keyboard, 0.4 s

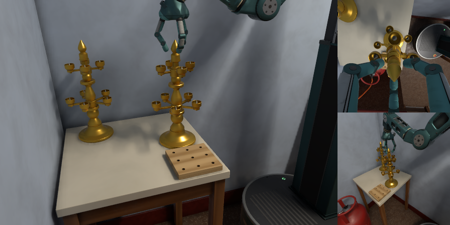R 16 164 921, 1 100 0, 99 -1 -14, 45, tips 0 -31 152, 27 15 153, -26 15 152. Base. Camera 1252, -1 41 91, 100 3 0

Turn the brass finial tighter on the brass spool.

> f21
